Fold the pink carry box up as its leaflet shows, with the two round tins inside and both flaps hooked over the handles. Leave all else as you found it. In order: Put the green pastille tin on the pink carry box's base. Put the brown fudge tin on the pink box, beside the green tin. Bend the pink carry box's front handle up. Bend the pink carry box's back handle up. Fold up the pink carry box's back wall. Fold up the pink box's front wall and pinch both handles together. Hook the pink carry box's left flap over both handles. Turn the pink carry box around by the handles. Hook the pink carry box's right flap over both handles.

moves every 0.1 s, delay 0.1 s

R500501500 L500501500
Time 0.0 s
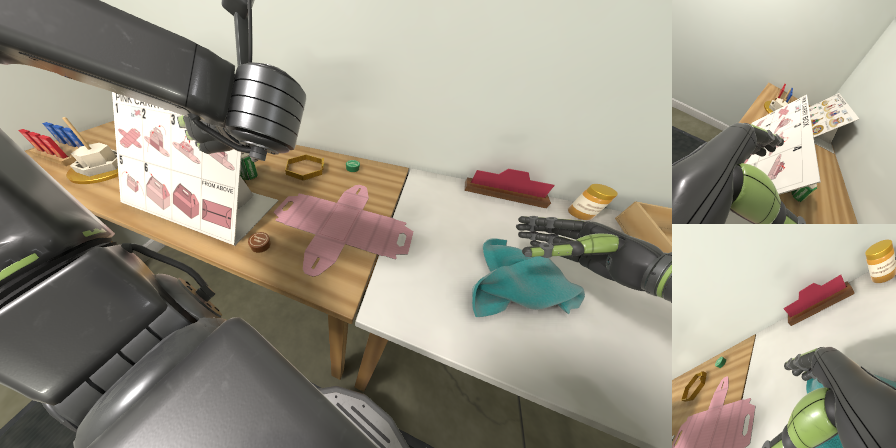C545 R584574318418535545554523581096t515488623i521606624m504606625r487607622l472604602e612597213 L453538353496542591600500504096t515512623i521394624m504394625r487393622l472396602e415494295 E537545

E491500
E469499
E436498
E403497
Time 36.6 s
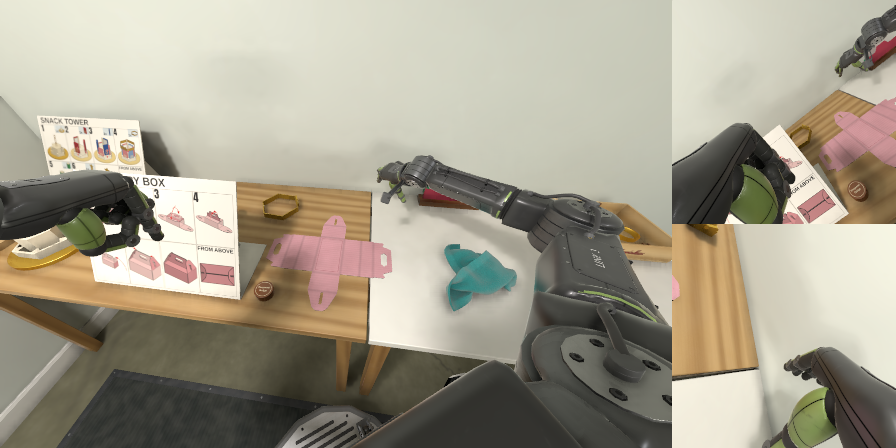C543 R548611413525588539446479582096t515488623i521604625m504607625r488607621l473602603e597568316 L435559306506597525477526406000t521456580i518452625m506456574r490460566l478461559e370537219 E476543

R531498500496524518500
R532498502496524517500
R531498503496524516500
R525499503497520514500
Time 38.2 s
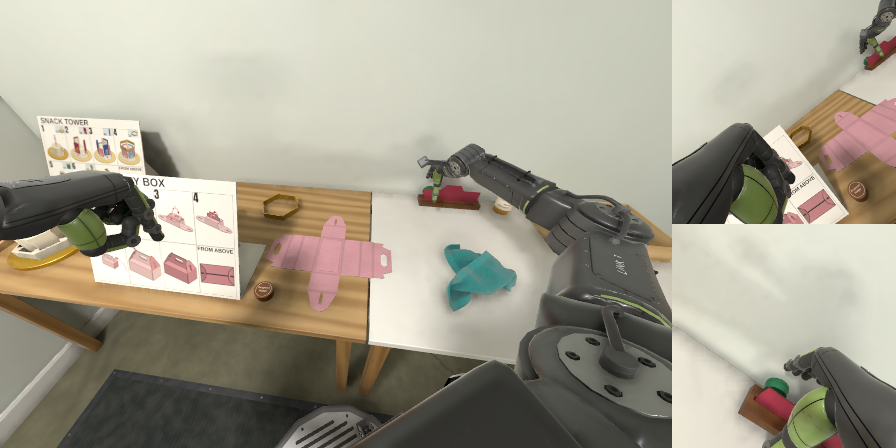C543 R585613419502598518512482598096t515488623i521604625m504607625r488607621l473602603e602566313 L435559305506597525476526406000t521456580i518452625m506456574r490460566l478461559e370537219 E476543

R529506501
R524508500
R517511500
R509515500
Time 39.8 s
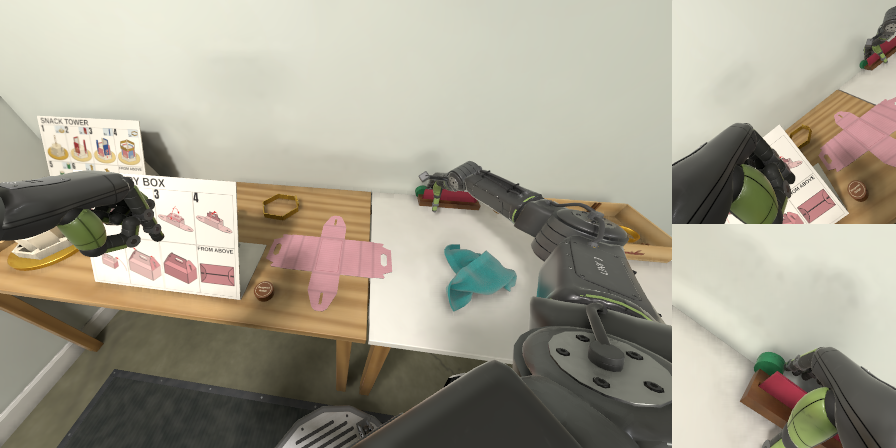C543 R587625421502598519512481597096t515488623i521604625m504607625r488607621l473602603e599571314 L435559305506597525477526406000t521456580i518452625m506456574r490460566l478461559e370537219 E476543

R474500502
R474500501e492499508
R474500501
R476495500i500502499
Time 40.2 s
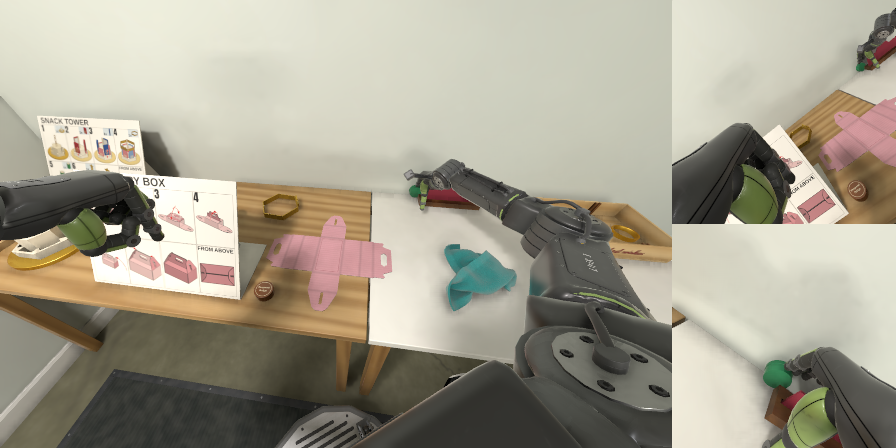C543 R576624423502598519512481597096t515488623i521605624m504607625r488607621l473602603e596572317 L435559306506597525477526406000t521456580i518452625m506456574r490460566l478461559e370537219 E476543

R479489497i500502499
R485483494i500502499
R491482492
R496488493i500503499
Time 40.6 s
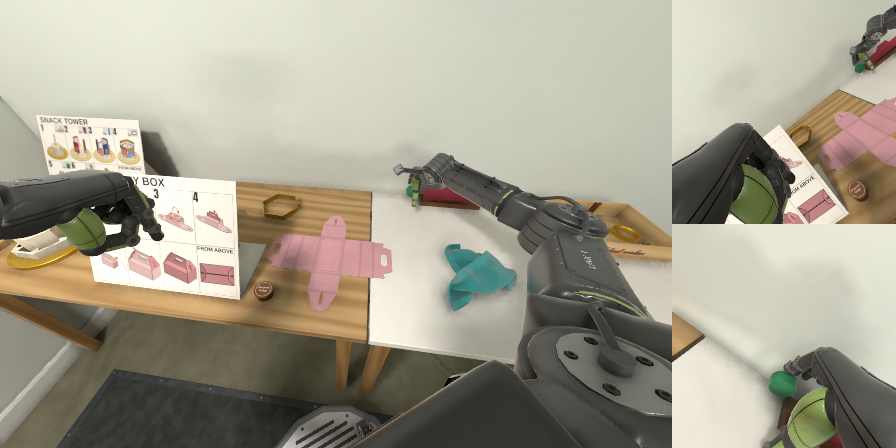C543 R568619421503598519512481597096t515488623i521603625m504607625r488607621l473602603e595571318 L435559305506597525476526406000t521456580i518452625m506456574r490460566l478461559e370537219 E476543

hold
hold
R499500500
R501500500
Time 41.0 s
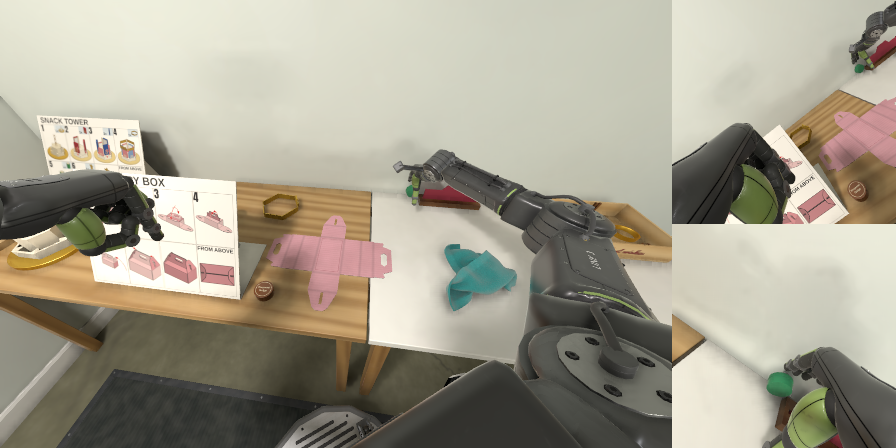C543 R568617420502598519512481597096t515488623i521604625m504607625r488607621l473602603e596570317 L435559305506597525477526406000t521456580i518452625m506456574r490460566l478461559e370537219 E476543

R512502500
R523504500
R530506501
R529510501
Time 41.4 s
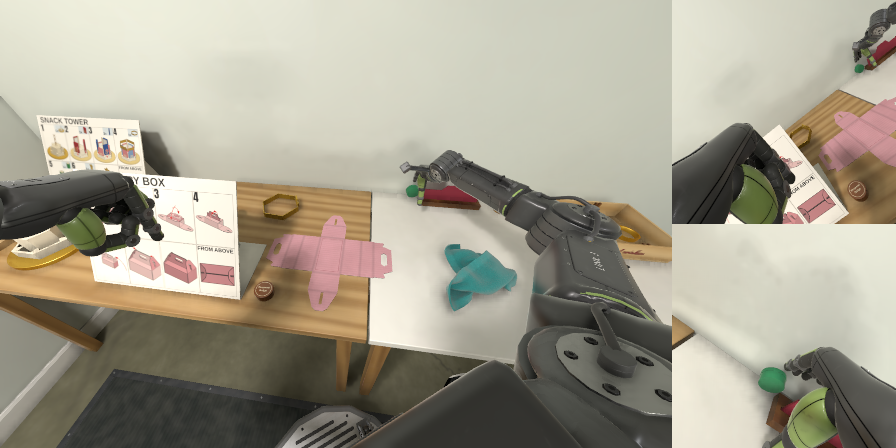C543 R574618421502598519512481598096t515488623i521604625m504607625r488607621l473602603e597570316 L435559305506597525477526406000t521456580i518452625m506456574r490460566l478461559e370537219 E476543

R522517501
R511521501
R503520500
R499515500
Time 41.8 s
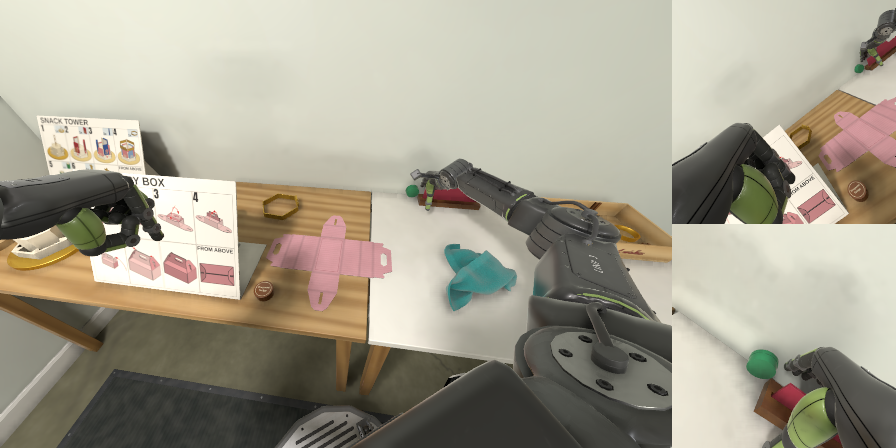C543 R582626422502598519512481598096t515488623i521604625m504607625r488607621l473602603e597572316 L435559305506597525476526406000t521456580i518452625m506456574r490460566l478461559e370537219 E476543

R493507500
R487500500
R484494501
R483493501
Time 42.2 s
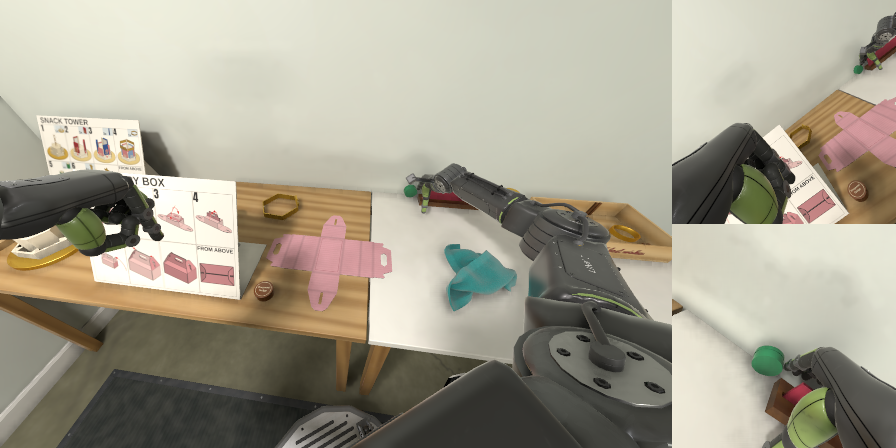C543 R578627422502598519512481598096t515488623i521604625m504607625r488607621l473602603e596573316 L435559305506597525477526406000t521456580i518452625m506456574r490460566l478461559e370537219 E476543

R481494501e494496506
R479496501
R480496501
R481498501
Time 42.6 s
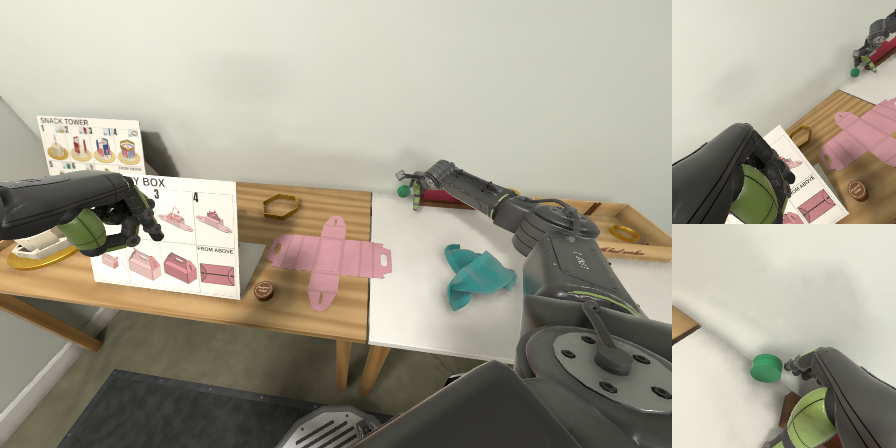C543 R570625423502598519512481598096t515488623i521604625m504607625r488607621l473602603e593573319 L435559305506597525477526406000t521456580i518452625m506456574r490460566l478461559e370537219 E476543

R482499501
R484500500
R489500497
R492500494
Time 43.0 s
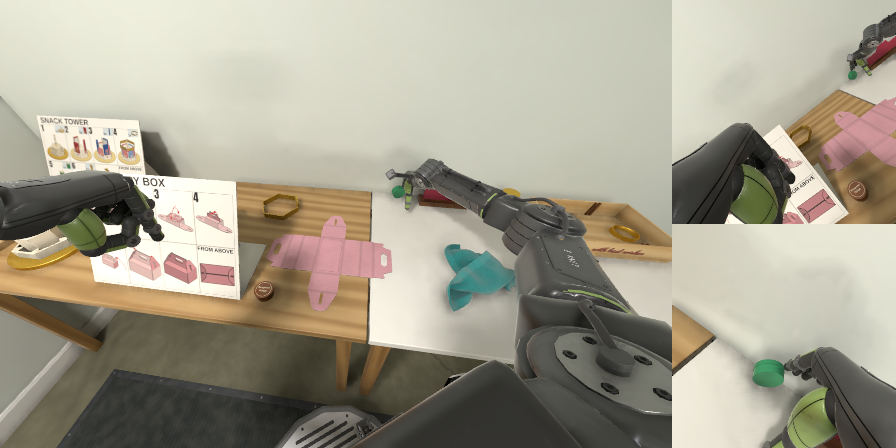C543 R563625424502598519512481597096t515488623i521604625m504607625r488607621l473602603e590573320 L435559305506597525477526406000t521456580i518452625m506456574r490460566l478461559e370537219 E476543

R497501489
R498501486
R498502485
R498503485
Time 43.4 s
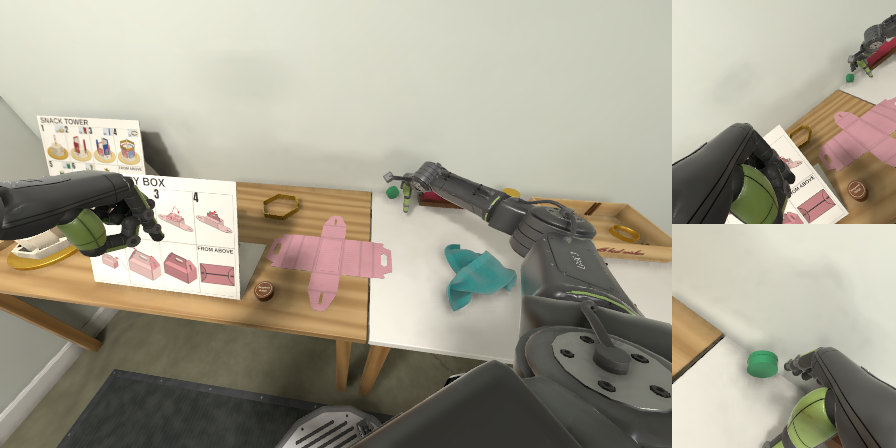C543 R562625419502598519512481597096t515488623i521604625m504607625r488607621l473602603e593573319 L435559305506597525476526406000t521456580i518452625m506456574r490460566l478461559e370537219 E476543

R498505484
R498504484
R498499485
R499491486
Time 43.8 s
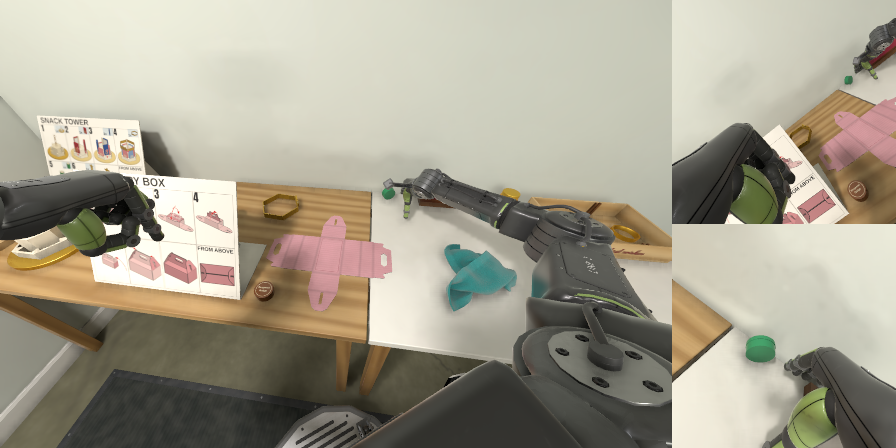C543 R561626413503598519512481597096t515488623i521604625m504607625r488607621l473602603e597573315 L435559305506597525477526406000t521456580i518452625m506456574r490460566l478461559e370537219 E476543

R499484488
R498480491
R499486494
hold
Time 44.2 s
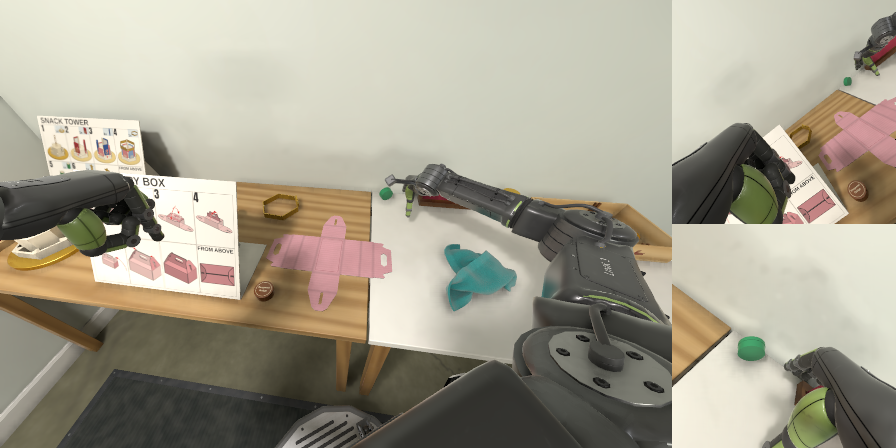C543 R561620409503598519512481597096t515488623i521604625m504607625r488607621l473602603e601570313 L435559306506597525477526406000t521456580i518452625m506456574r490460566l478461559e370537219 E476543

hold
hold
hold
R495500505500494500500
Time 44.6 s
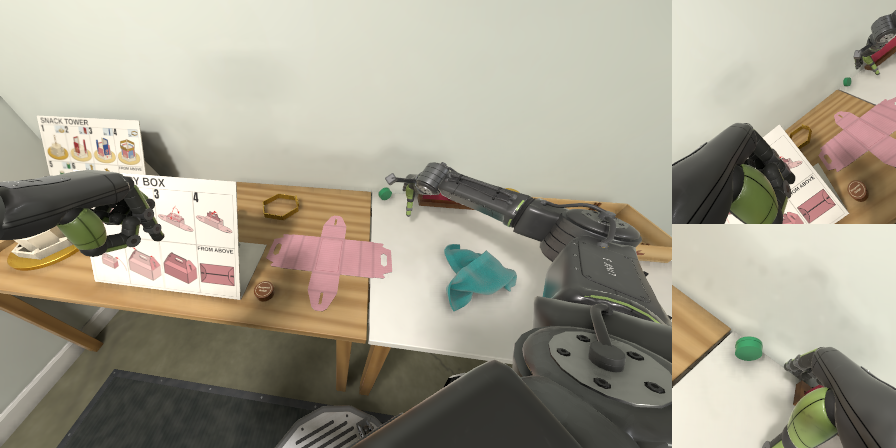C543 R561619409502598519512481597096t515488623i521604625m504607625r488607621l473602603e601570313 L435559306506597525477526406000t521456580i518452625m506456574r490460566l478461559e370537219 E476543

R490500510500487500500
R488500512500483500500
R487500513500482500500
R487499514500482500500
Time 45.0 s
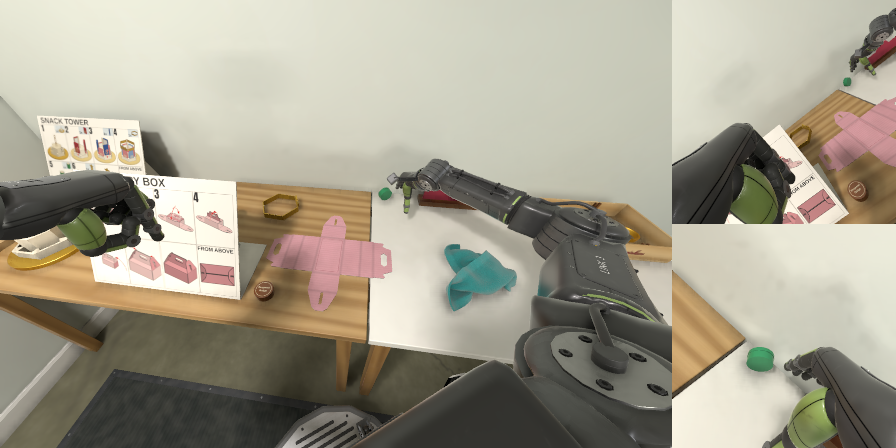C543 R557620413499598518493482598096t515488623i521604625m504607625r488607621l473602603e599570314 L435559306506597525477526406000t521456580i518452625m506456574r490460566l478461559e370537219 E476543

R487500513501482500500e488499511
R490504510501486500500e490499508
R493508507501490500500
R497512503
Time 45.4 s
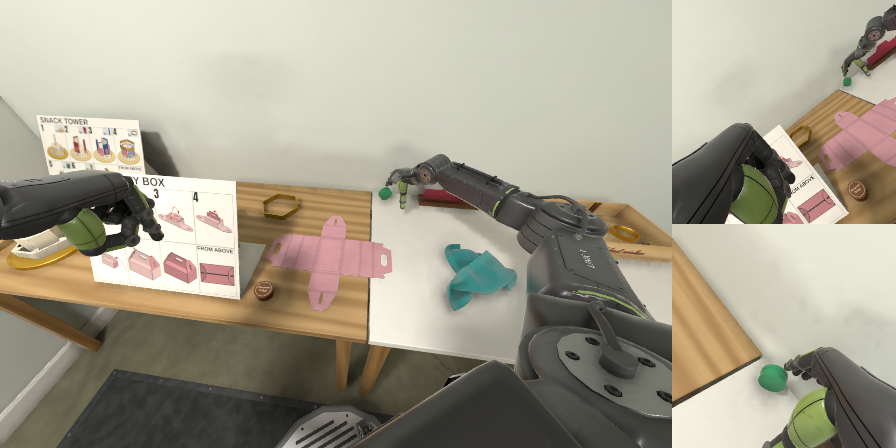C543 R551621419494598518469481593096t515488623i521604625m504607625r488607621l473602603e593571319 L435558305506597525477526406000t521456580i518452625m506456574r490460566l478461559e370537219 E476543

R500513499500498500500
R501509495
R502505491
R503505488
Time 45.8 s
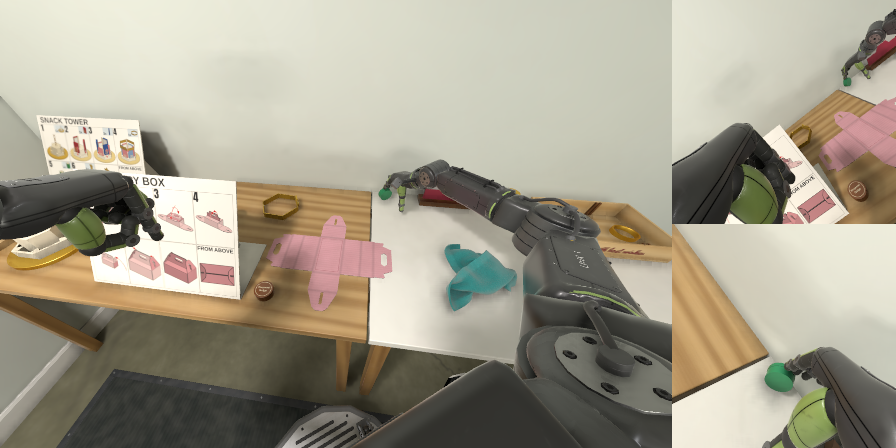C543 R552624418493598519468480593096t515488623i521605624m504610625r488607621l473602603e594572318 L435558305506597525477526406000t521456580i518452625m506456574r490460566l478461559e370537219 E476543

R504505486m500496501 L500501499
R504506485m500494501
R505508484
R505510483m501492502
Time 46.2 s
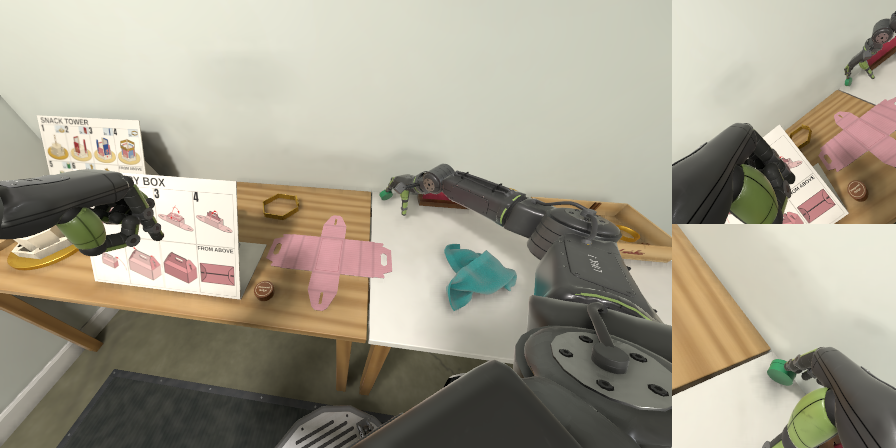C543 R553624413493598520468479592096t515488623i521605625m503610624r488607621l472602603e599571315 L435558306506596525477526406000t521456580i518452625m506456574r490460566l478461559e370537219 E476543

R505510483m501492502
R504503485m501496502
R504491487m500501500
R503482488m500503500
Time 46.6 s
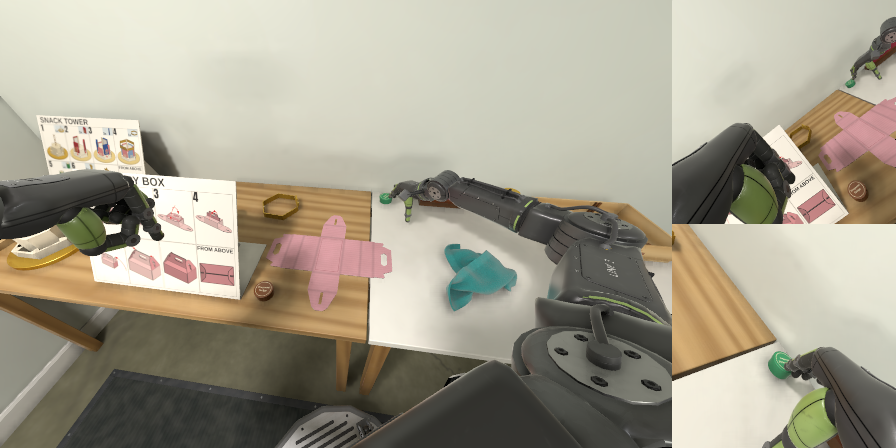C543 R555625407494598518468481593096t515488623i521605625m504603626r488607621l472602603e603569310 L435559306506597525477526406000t521456580i518452625m506456574r490460566l478461559e370537219 E476543

R503479490m500503499
R501486494
hold
hold
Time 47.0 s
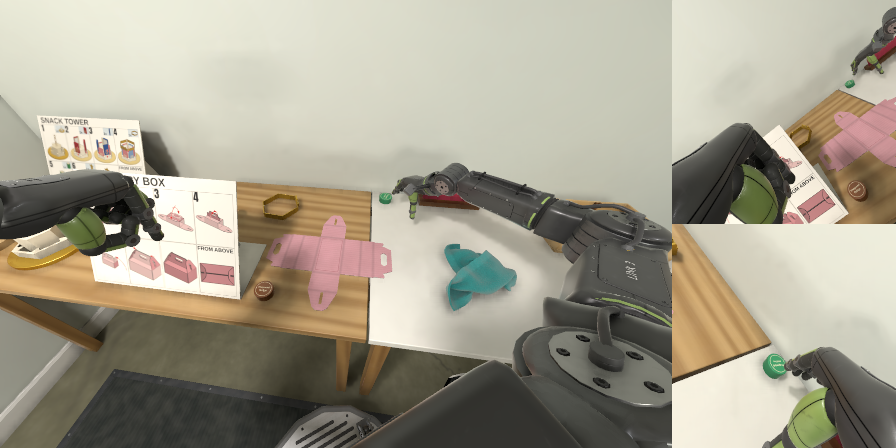C543 R556619405494598518468481593096t515488623i521605625m504606625r488607621l472603603e606567309 L435558306506597525476526406000t521456580i518452625m506456574r490460566l478461559e370537219 E476543

hold
hold
Rm500493500r500498501
Ri497501499m500467494r500478501l500494503
Ri496501499m501444473r500446486l502467505
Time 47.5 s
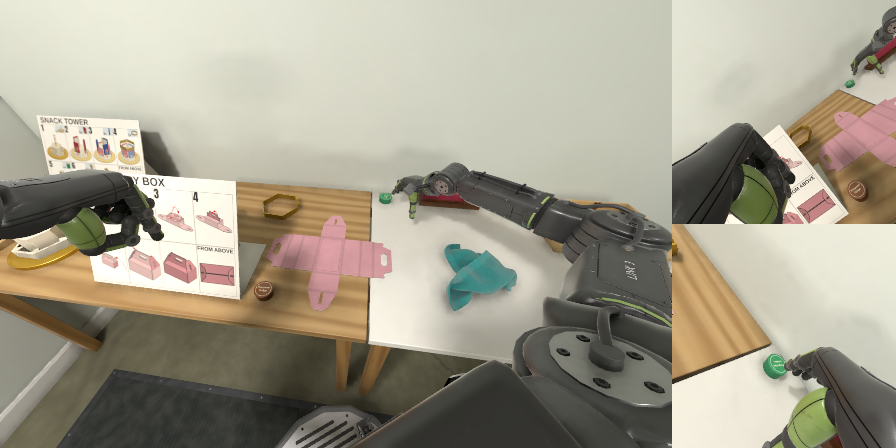C543 R556619404494598518468481593096t515488623i521605625m504605625r488607621l472603603e606567309 L435558306506597525477526406000t521456580i518452625m506456574r490460566l478461559e370537219 E476543

Ri495501499m502448457r501439460l506440485
Rm502470460r502458447l506445460
Rm501491477r501485458l503470452
Rm501497491
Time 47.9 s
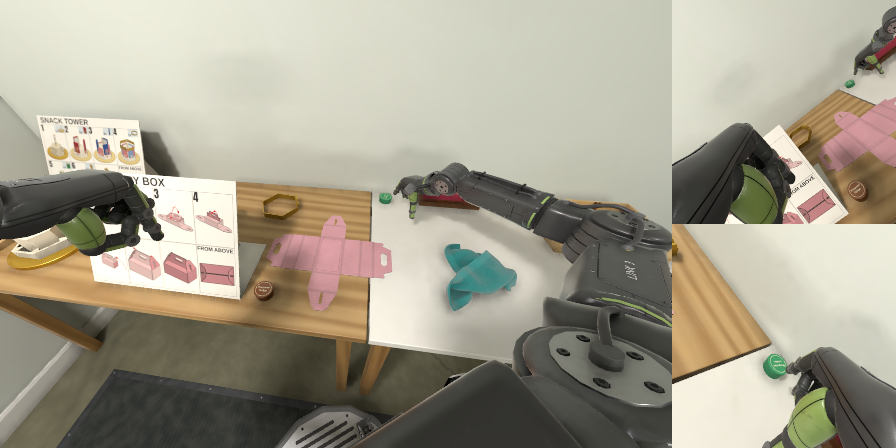C543 R556619404494598518468481593071t515488623i516602625m506545586r489542586l477544591e606567308 L435558306506597525477526406000t521456580i518452625m506456574r490460566l478461559e370537219 E476543

Ri500504499m500500494r501500494
R499500500t500505501i500495500
R497500502502496496500t500512502i500495501
R494499506505491492500t500509501i500492501
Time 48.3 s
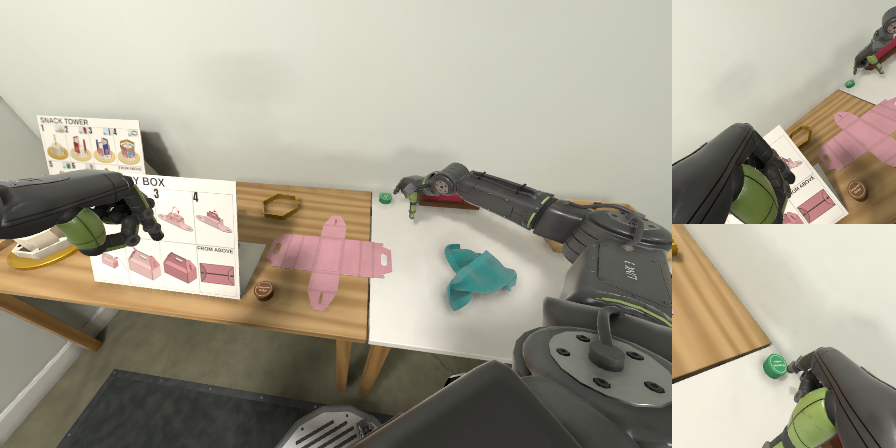C543 R556619405494598518467481593067t515490624i515600625m506544575r490540566l479539560e605567309 L435558306506597525477526406000t521456580i518452625m506456574r490460566l478461559e370537219 E476543

R490499510507486488500t500506500i500495500
R488499513508482485500i500498500
R486499514509480483500t500505501i500496501m500500499r500500499l500501499
R486498514510479483500t500501500i499500500m500499500r499500500
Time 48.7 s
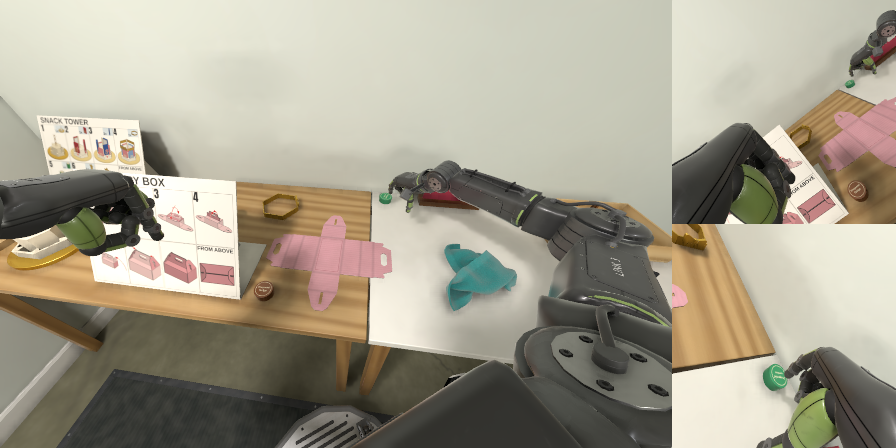C543 R553619409506596527447480583056t515499624i515594625m506544574r490540566l479539560e602569312 L435558306506597525477526406000t521456580i518452625m506456574r490460566l478461559e370537219 E476543

R487499514510479483500t500501500i500499500m500499500r499500500
R488499514510480483500r500500501e486499512
R487499514510480482500e486497511
R488499513510480483500m500501500
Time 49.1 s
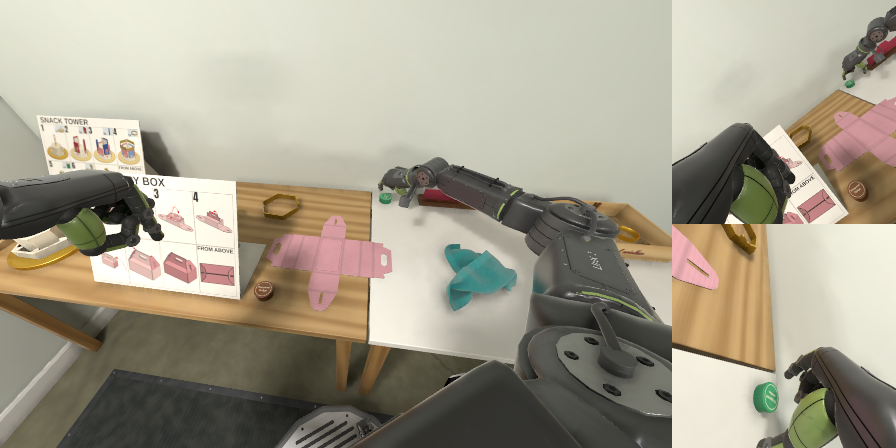C543 R548618416519588544421487560053t515500624i515593626m506543574r490540566l479540559e596570317 L435559305506597525476526406000t521456580i518452625m506456574r490460566l478461559e370537219 E476543

R490500510508483486500
R493500507506488490500
R496499504503494495500
R499500501501498498500
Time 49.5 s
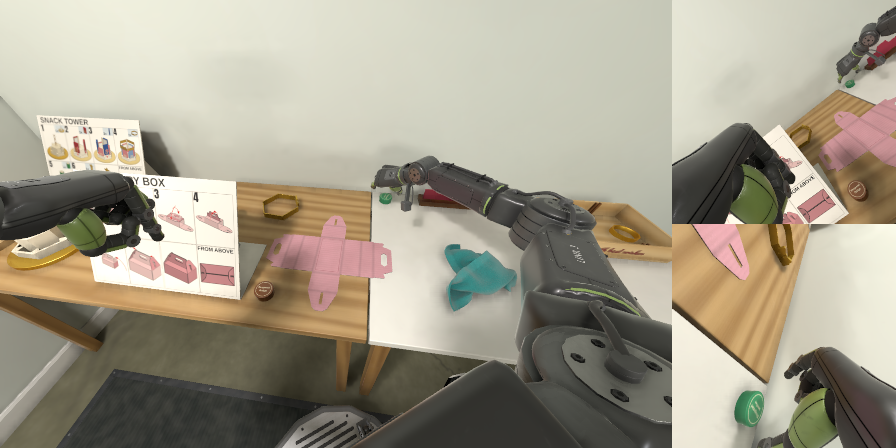C543 R544618422523577559407499538054t515500624i515593626m506544574r490540567l479540559e591570321 L435559305506597525477526406000t521456580i518452625m506456574r490460566l478461559e370537219 E476543

R500500499
hold
R501501499
R502508502
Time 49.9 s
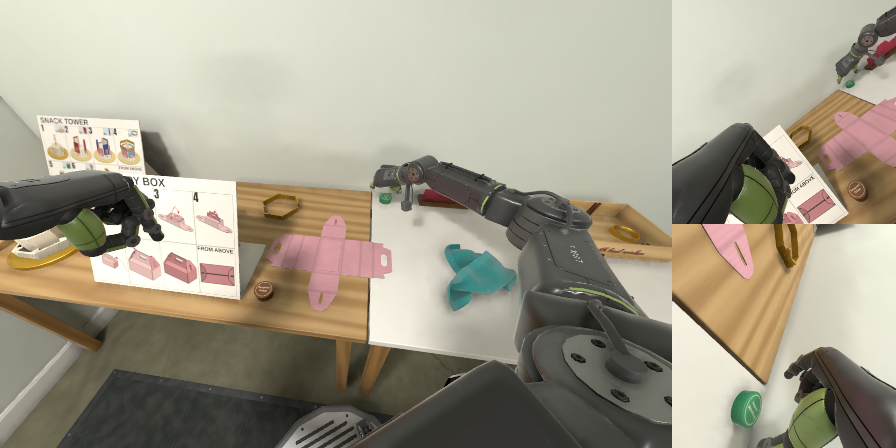C543 R544618423523577560407500536054t515500624i515593626m506544574r490540567l479540559e590570321 L435559305506597525477526406000t521456580i518452625m506456574r490460566l478461559e370537219 E476543

R502515506
R502521509
R503524510
R503522508
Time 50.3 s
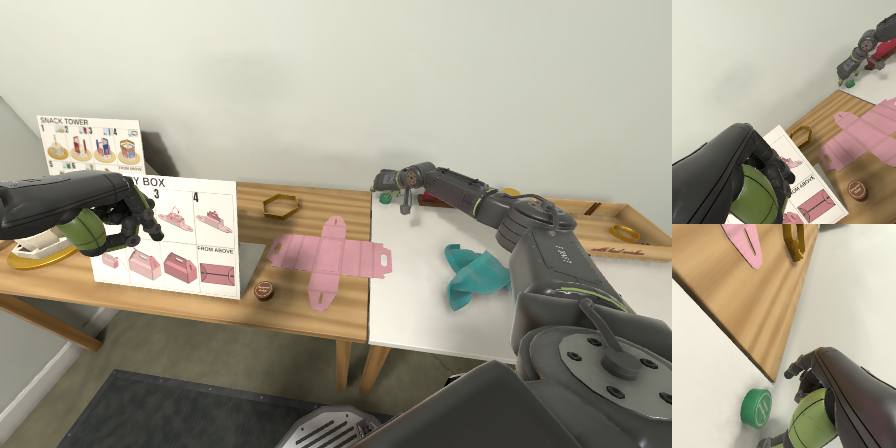C543 R545624426523577560407500536054t515500624i515593626m506544574r490540567l479540559e587573322 L435559305506597525477526406000t521456580i518452625m506456574r490460566l478461559e370537219 E476543

R503518506
R503513504
R501509502
R500504501
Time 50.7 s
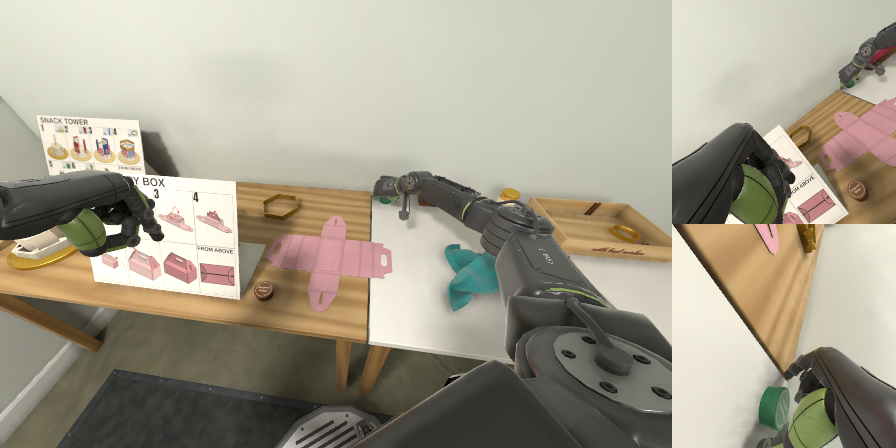C543 R546632429523577560407500536054t515500624i515593626m506544574r490540567l479540559e582577324 L435559305506597525477526406000t521456580i518452625m506456574r490460566l478461559e370537219 E476543

hold
hold
hold
R501500501t500512500i500490500
R502500503
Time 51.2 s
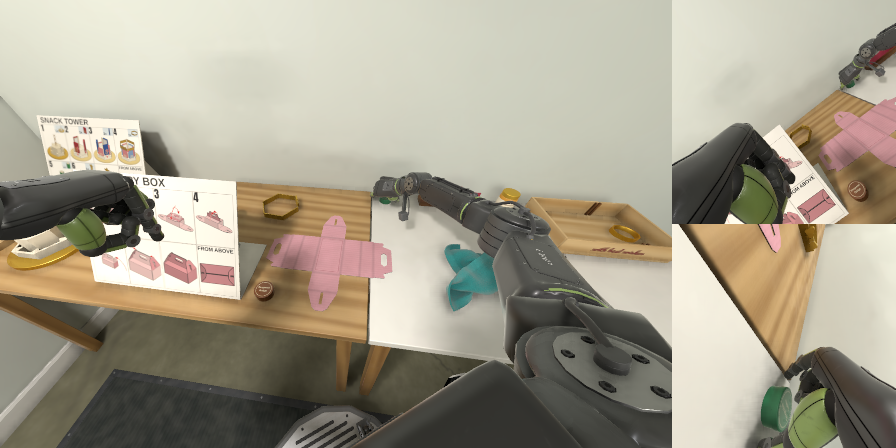C543 R546632429523577560407500536054t515500624i515593626m506544574r490540567l479540559e582578324 L435559305506597525477526406000t521456580i518452625m506456574r490460566l478461559e370537219 E476543

Rt500511500i500490500
R500499500t500510500i500490500
R498493498t500510500i500489500
R496486495t500509500i500488500
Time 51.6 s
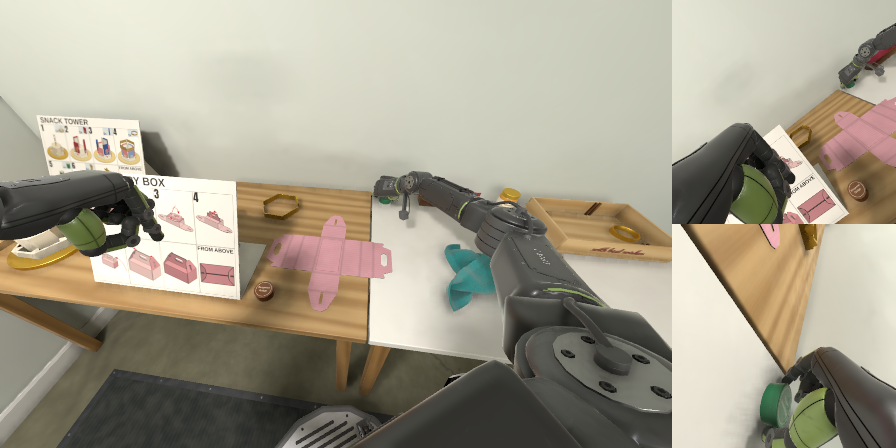C543 R546631430523577560407500536030t515516625i515578626m506544574r490540567l479540559e581578324 L435559305506597525477526406000t521456580i518452625m506456574r490460566l478461559e370537219 E476543

R491482488500499500500t500498500i500498500r500500499
R484482480500498500500t500504499i500493498m500500499r500500498l500500499
R477486472500498500500t500512498i501487497m500500497r500500497l500500497
R473490466500497500500t501518497i502484497r500500497l501500497
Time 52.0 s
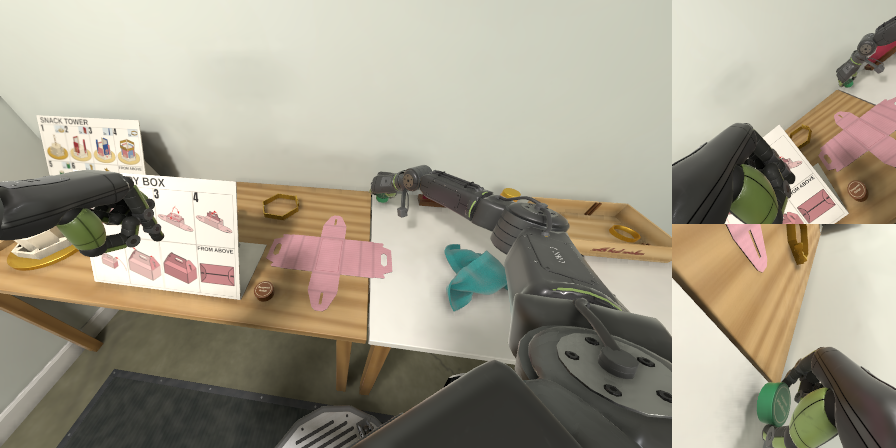C543 R539624422522576561406500534030t515515625i515575625m506544573r490540565l478540558e588573322 L435559305506597525476526406000t521456580i518452625m506456574r490460566l478461559e370537219 E476543

R470494463500496501500m500500497r500500497e515493492
R468498461500496501500t501519497i502483497m500500497r500500497l501501498e511495494
R467499460500496500500m500500497r500500497l500500498
R467501460499496500500m500500497r500500497l500500498
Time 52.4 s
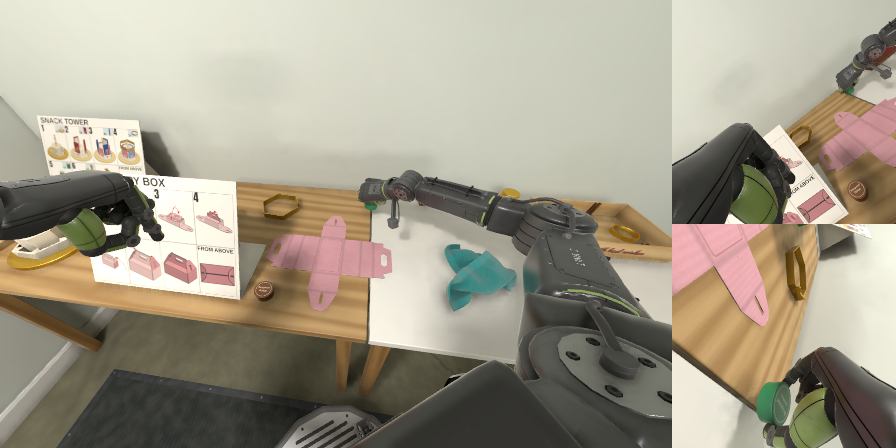C543 R526623406519576562404500528028t515516624i516575625m506544569r490540561l479540555e593572319 L435559305506597525477526406000t521456580i518452625m506456574r490460566l478461559e370537219 E476543

R468500460499495500500m500500497r500500497l500500498
R467501460500495500500
R467500460500495500500m500500497r500501497l500501498
R467501460500495501500
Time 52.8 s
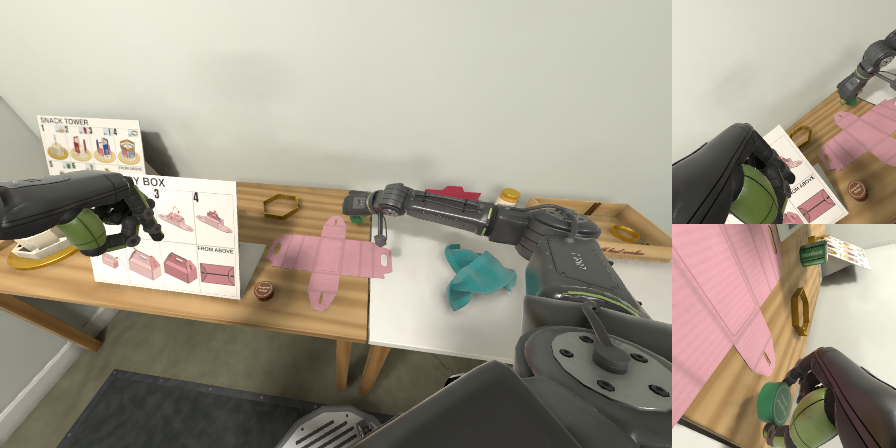C543 R514623391515576563403500522028t515517624i515575625m506544566r490540559l479540553e594573318 L435559305506597525477526406000t521456580i518452625m506456574r490460566l478461559e370537219 E476543

R469501462500496500500m500500497l500501498
R470503464499496500500
R473505468500496500500m500501498r499501499l500501499
R478507471500497500500
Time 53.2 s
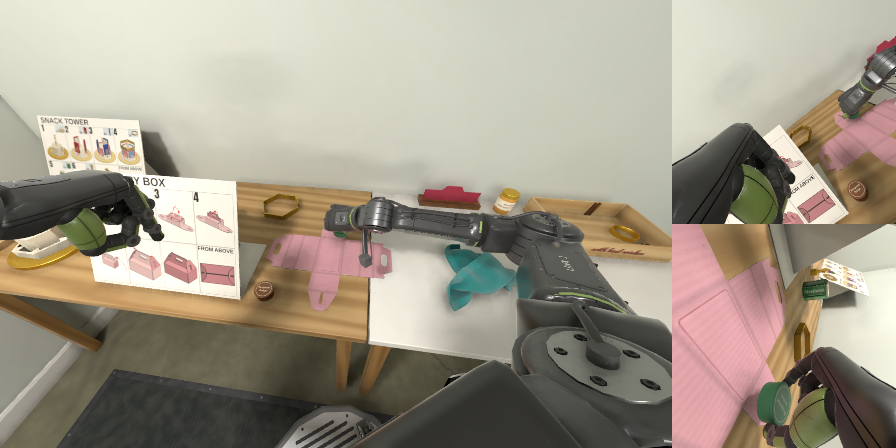C543 R499624374510576564401500516028t515517624i515575625m506544563r490541557l478541551e590579319 L435559306506597525477526406000t521456580i518452625m506456574r490460566l478461559e370537219 E476543

R482507476500498500500
R486506482500498500500r500502499e492503504
R493504490
hold
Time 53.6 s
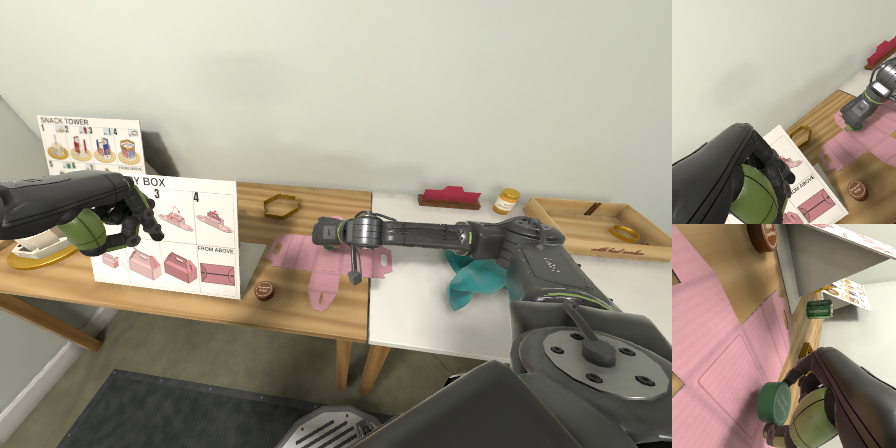C543 R493626367509576564401500513029t515517624i515575625m506545562r490543556l478542551e587581320 L435559306506597525477526406000t521456580i518452625m506456574r490460566l478461559e370537219 E476543

R500501499
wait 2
R501504500
R502509500
R502512500
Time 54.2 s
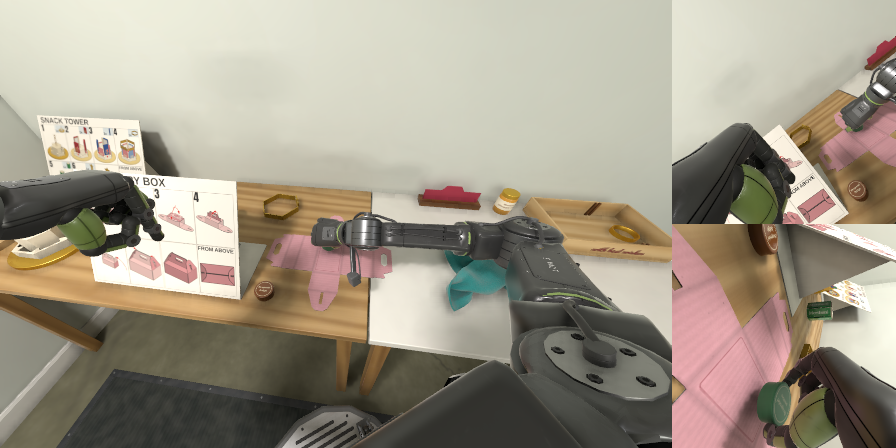C543 R493627367509576564401500513029t515517624i515575625m506545562r490543555l478542551e587582320 L435559306506597525477526406000t521456580i518452625m506456574r490460566l478461559e370537219 E476543

R501512500
R501510499
R501507499
R501504499
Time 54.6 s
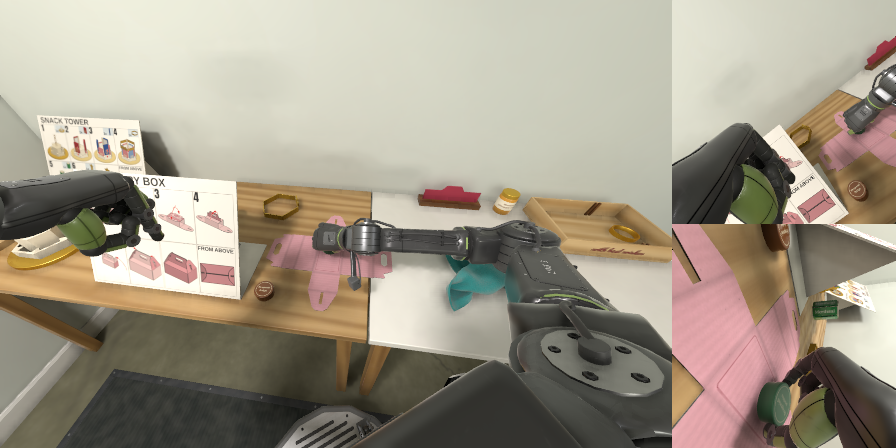C543 R494631367508576564401500513029t515517624i515575625m506545562r490543555l478542551e587583319 L435559305506597525477526406000t521456580i518452625m506456574r490460566l478461559e370537219 E476543

hold
Rt503518496
hold
Rt503514498i501487498
R500500499t501505500i500495500
R500499499t500499500i500501500
